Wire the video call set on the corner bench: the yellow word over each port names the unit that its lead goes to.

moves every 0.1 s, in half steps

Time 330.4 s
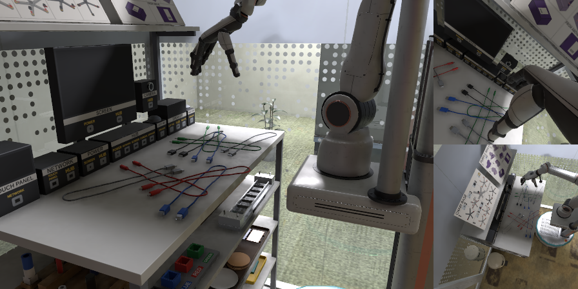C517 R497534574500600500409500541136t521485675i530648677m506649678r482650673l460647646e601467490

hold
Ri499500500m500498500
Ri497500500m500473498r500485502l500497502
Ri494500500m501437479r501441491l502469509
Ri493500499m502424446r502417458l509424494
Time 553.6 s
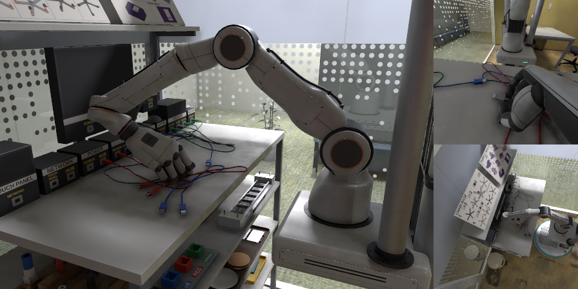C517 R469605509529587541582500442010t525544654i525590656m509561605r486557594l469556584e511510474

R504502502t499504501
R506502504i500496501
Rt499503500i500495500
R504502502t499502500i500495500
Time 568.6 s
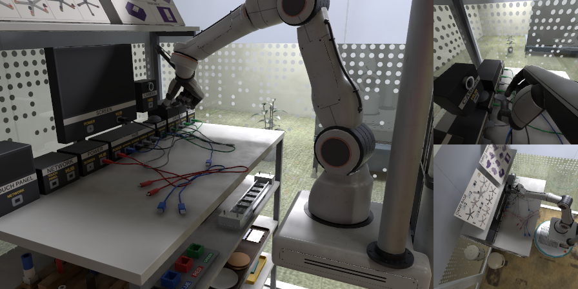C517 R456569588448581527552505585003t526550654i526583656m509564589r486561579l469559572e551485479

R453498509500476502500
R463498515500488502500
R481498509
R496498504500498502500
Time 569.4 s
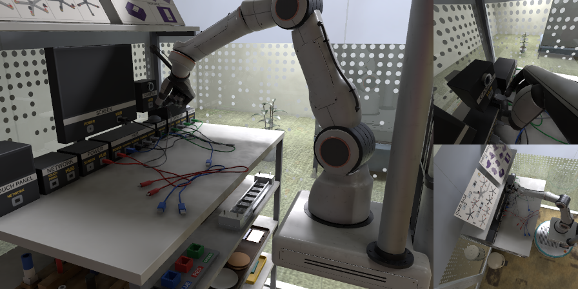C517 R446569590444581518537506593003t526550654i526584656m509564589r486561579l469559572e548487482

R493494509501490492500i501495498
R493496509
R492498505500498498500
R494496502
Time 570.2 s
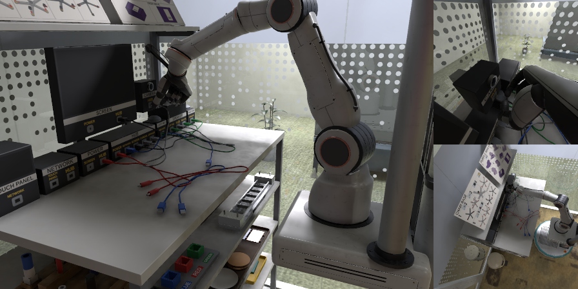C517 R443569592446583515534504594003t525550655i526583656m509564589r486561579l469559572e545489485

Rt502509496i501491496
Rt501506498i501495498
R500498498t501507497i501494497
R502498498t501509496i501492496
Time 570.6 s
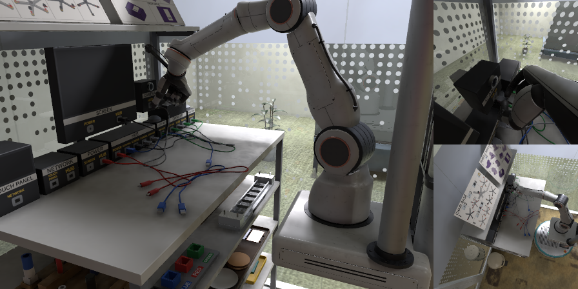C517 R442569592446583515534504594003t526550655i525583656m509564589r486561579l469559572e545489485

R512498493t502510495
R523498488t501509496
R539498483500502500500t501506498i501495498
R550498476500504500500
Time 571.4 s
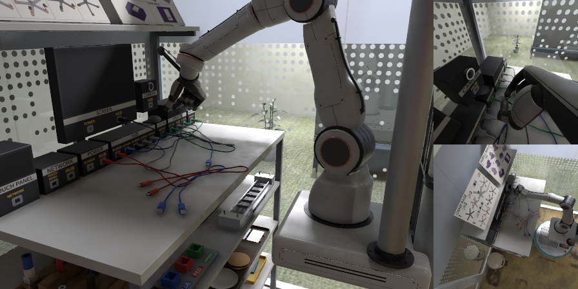C517 R458571582448582523546504589002t526550655i526583657m509564589r486561579l469559572e555483475

R534530444502530500500t501509496i502492496
R532532442502532500500t501510495i502490495
R532534442500534498500t501511494i502489494
R528538446500534498500t501512494
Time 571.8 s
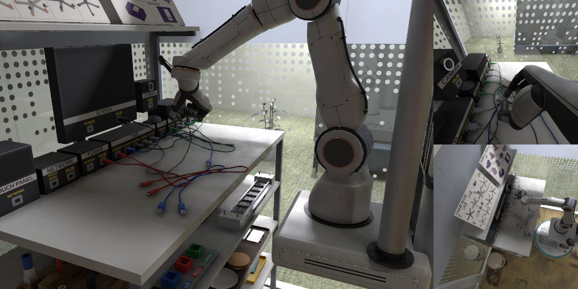C517 R465578570455582536565503576002t526550655i526583656m509564589r486561579l469559572e555483471

R525548454500530498500
R519558461500528500500
R514562471500526500500
R511568479500524498500
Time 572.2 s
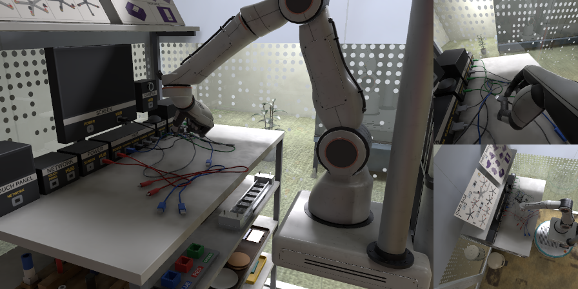C517 R470589562463581545580503560002t526550655i525583656m509564589r486561579l469559572e548485472

R507564487498516498500
R503556492
R504542494
R504528496500500500500
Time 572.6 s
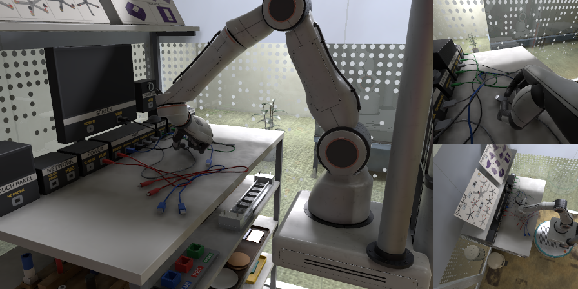C517 R471601561467582547584502554002t526550655i525583656m509564589r486561579l469559572e540488474

R502512498
R502504500t501508496i501492496
Rt500507496i501494497
Rt500509496i501493497
Rt500507496i501494497
R502500500t500502499i500498499
Rt500499500i500501500
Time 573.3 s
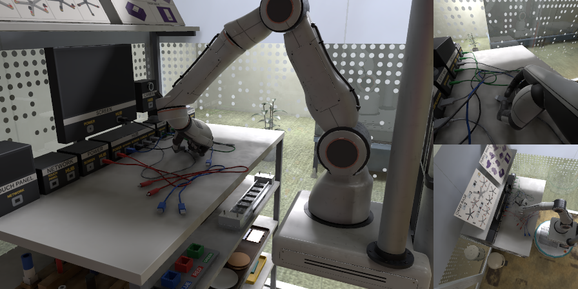C517 R471603560467582548584502554003t527550655i526583656m509564589r486561579l469559572e539489475

R500500500500506500500i500502500
R500500500502512498500t500498500i500503500
R498502500502514496500t500497500i499503500
R498506500502516498500t499496500i499503500m500499503r500499502l500499502
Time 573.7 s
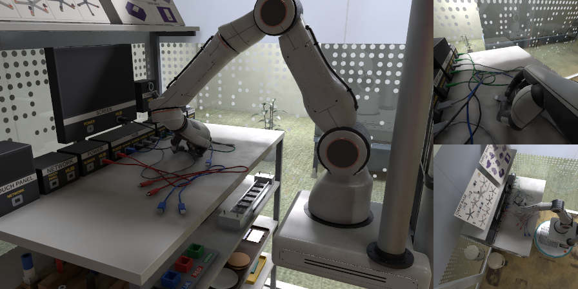C517 R471604560472582550588501548006t527548655i525586656m509564589r486561579l469559572e536491476

R498508502m500498509r500496505l501498505
R500508502500504500500t499498500m500498510r500498504l500498504
R502504500t499499500i500501501m500499508r500496505
Rm500500503r500498504l500500502
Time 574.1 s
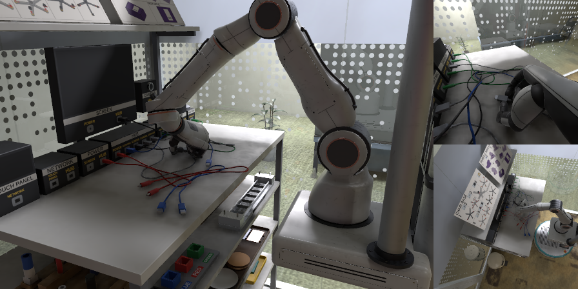C517 R470605561475582552590500543008t526545654i525587656m509562600r486557586l468557577e533492477

Rt498499500m500500502r500500503l501500502
Ri499502501r500501502l501500502
Rt498503500i500499501m499500505r500500507l501498507
Rt498505501i500496501r500500506
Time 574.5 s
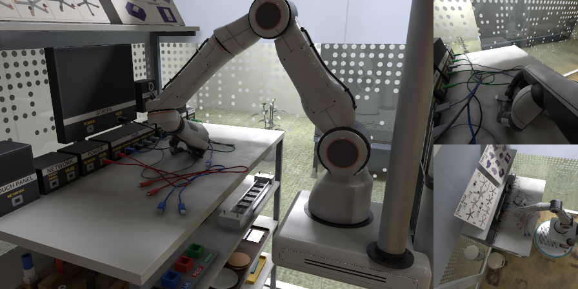C517 R470605561475582552590500543008t526545654i525587656m509561602r486557590l469556580e533492477

hold
Rt499504500i500495500
Rt499501499i500498499
Rt500506497i501494497m500501497r500500497l501501497
Rt500510495i502489495m500500495r500500496l501501496
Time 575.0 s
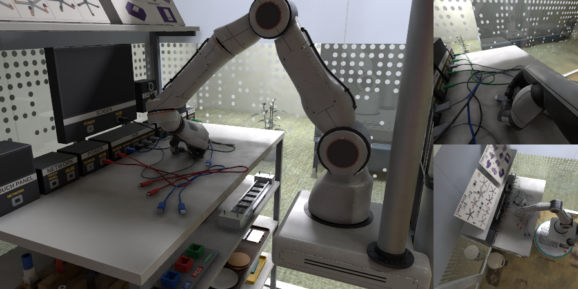C517 R470605561475582552590500543002t525549654i526584656m509562603r486557592l470556583e533492476

Rt500512495i502488494r500500496
R502500500t501512495i502488495m500500496r500500496l501501496
R502488500m500500496r500500496
R502468500m500500496r500500496l501501497
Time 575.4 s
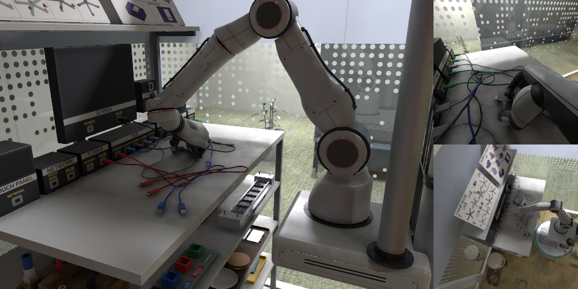C517 R471604561475582552590500543002t525549654i525583656m509562597r486557587l470557578e533492476

R502444500t500509497i501492496m500500496r500501496l500501497
R502428502t500505498i501495498m500500496r500501496l500501497
R505422510m500500496r499501496l500501497
R506426522i501494497m500501496r499501496l500501497
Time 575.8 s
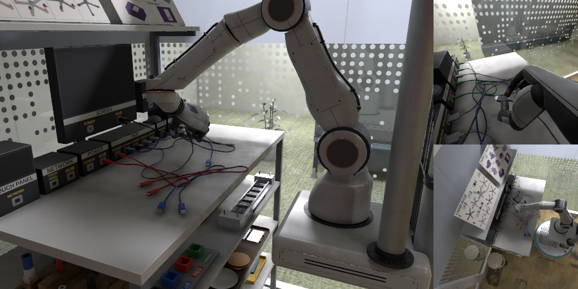C517 R471588562475582551590500543002t525549654i526583657m509562592r486558582l470558574e540488474

R511442543t500507497i501493496
R516458563502500500500t501506497i501494497m500502498r500502498l500501498
R519472575t501507497i501493497
R521476575502498500500t501506498i501495498r500502499
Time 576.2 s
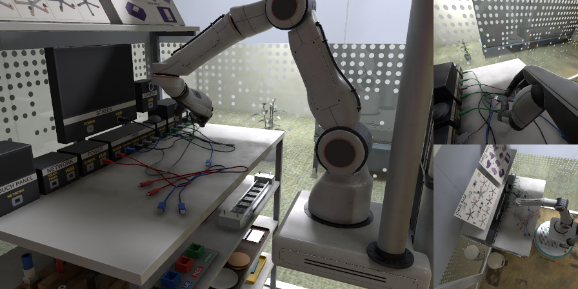C517 R474581574475582551590500544003t525549654i525583656m509564589r486560580l469559572e543487476

R521478575502490500500t500507497i501493497
R521478575502480500500t501509497i502492496
R521474577502472502500t501510496i502491495
R517474571500468502500t501511495i502489494
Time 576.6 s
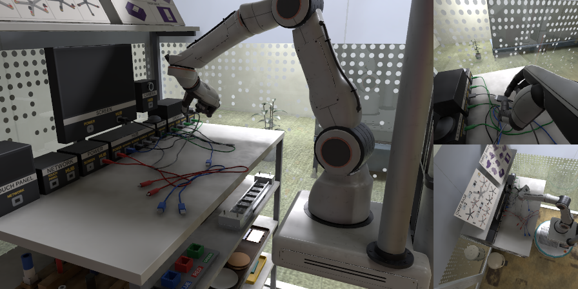C517 R478575592467582547582500557003t525550654i526583656m509564589r486561579l469560572e548487480

R491474549502468500500t501512495i502488494
R461476523502466500500
R439480492502464502500
R434484470502464502500
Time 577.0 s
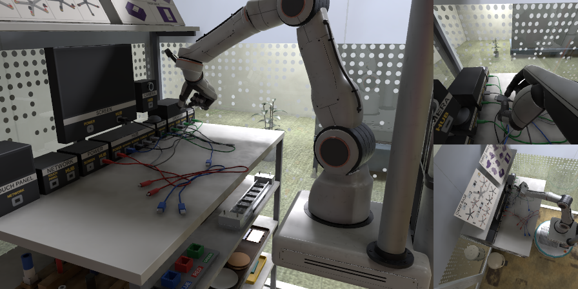C517 R468571595456582537565500576003t525550654i526583656m509564589r486561579l469560572e551486480

R429488461502466502500
R429490465500470500500
R426492479500474500500
R427494495500478502500
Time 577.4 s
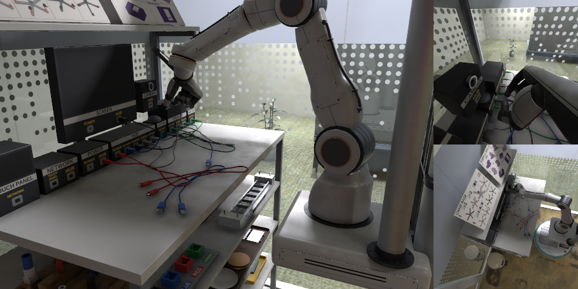C517 R452569590450582528548499588003t525550654i526583656m509564589r486561579l469560572e549486479

R442498506500486502500
R461498509
R480498505
R494498500t502510496i502490495
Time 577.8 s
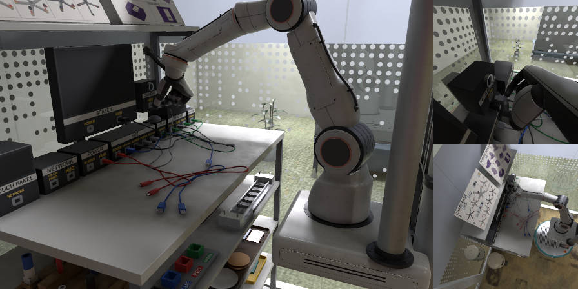C517 R445569591449582526544499590003t525550654i526583656m509564589r486561579l469560572e545488482

Rt501509496i501491495r499501499
Rt501505498i501495497m500500499
R500498500
R496496502496506498500i501495498
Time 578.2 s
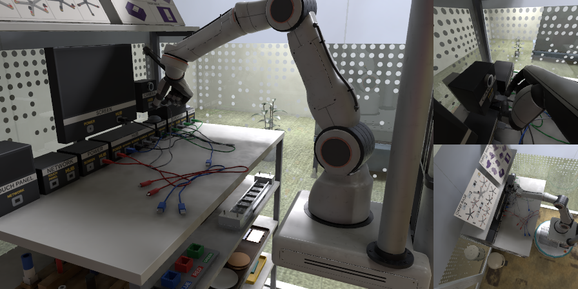C517 R445569591449582526545500590003t525549654i526584656m509564588r485561579l469560572e545489482

R492496503492510495500
R490498501m500500501
R492498501498502498500t500507497i501493496
R496498502t501508497i502491496
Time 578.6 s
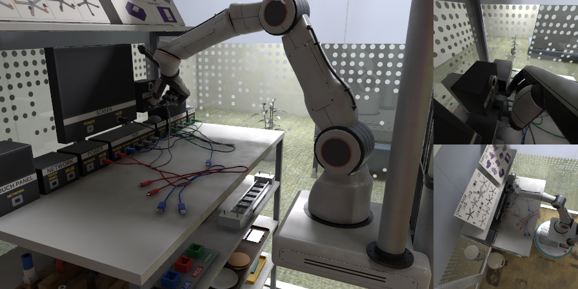C517 R443569592452584525548502588003t525549654i525584656m509564589r485561579l469560572e541491484

R494498502t500505498i501495498
R496498502
R494498502i501494497
Rt501507497i501493496
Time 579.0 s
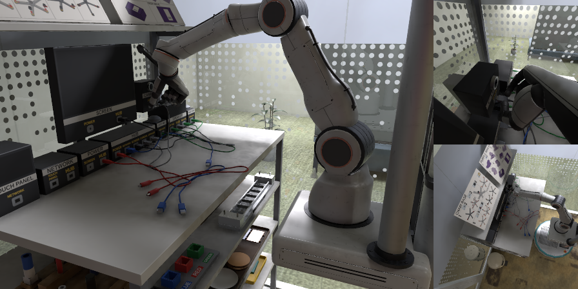C517 R442569592452584525548502587003t524549654i526584656m509564589r485561579l469560572e540491485

Rt502508497i501492496
Rt502510497i501490496
Rt503511496i502489495
Rt503515494i503486493r500500501l500500501
Rt504523488i504478487
